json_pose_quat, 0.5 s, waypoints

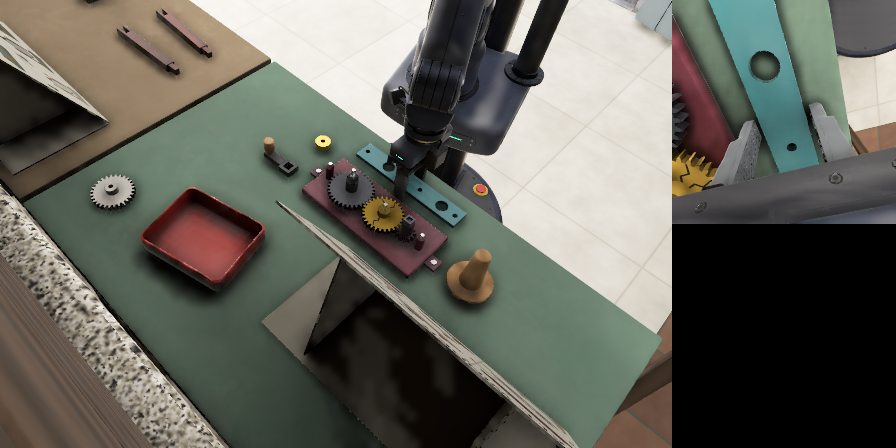R 398 69 12, 0 -1 -100, -96 26 0, 49. Base. Camera 1043 220 761, -53 -24 -81, -48 87 6
{"arm": {"position": [0.398, 0.069, 0.012], "rotation": [0.002, 0.607, -0.795, 0.001], "gripper": 0.049}, "base": [0.000, 0.000, 0.000]}

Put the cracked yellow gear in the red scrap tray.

{"arm": {"position": [0.399, 0.068, 0.023], "rotation": [0.004, 0.625, -0.780, 0.012], "gripper": 0.053}}
